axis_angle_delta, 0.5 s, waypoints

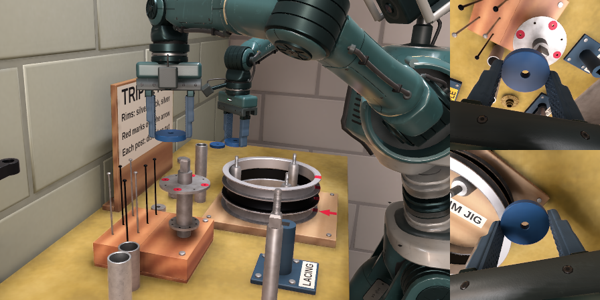R 429 -81 152, 0 0 -100, 77 -64 0, 55. L 464 289 258, -5 8 -100, -96 -29 3, 54. Base. Camera 176 1013 456, 24 -93 -29, -96 -26 4

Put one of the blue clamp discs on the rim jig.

right position: -1.5 4.8 1.4; rotation: 1.00 -0.06 0.03 0.2; gripper: 4.6
left position: -3.7 -3.7 0.1; rotation: -0.02 0.10 1.00 3.4; gripper: 4.4
base: 0.0 0.0 0.0
